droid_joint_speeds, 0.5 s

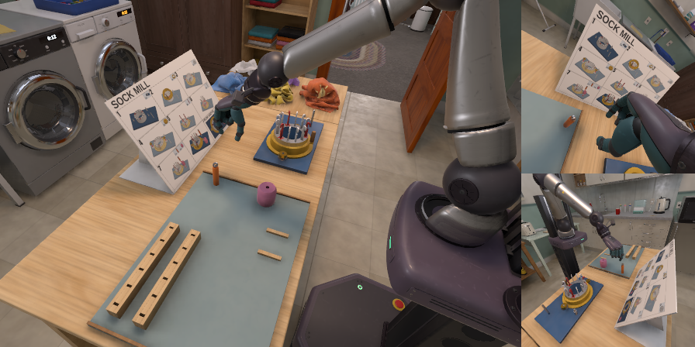R joints 35 36 37 98 -54 21 41, 623 -57 166, 0 1 -100, 99 -11 0, 25, tips 15 19 124, 15 74 126, 6 44 74, -10 40 65, -22 39 60. Torso joints 618. Base. Camera 286 516 624, 28 -69 -67, -90 -43 7

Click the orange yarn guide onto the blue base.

[-0.56, 0.17, -0.40, -0.05, -0.48, 0.08, 0.98, 0.74, 0.000, 0.000, 0.000, 0.000, 0.000, 0.000, 0.000, 0.000, 0.000, 0.000, 0.000, 0.000, 0.000, 0.000, 0.000, 0.000, 0.000, 0.000, 0.000]
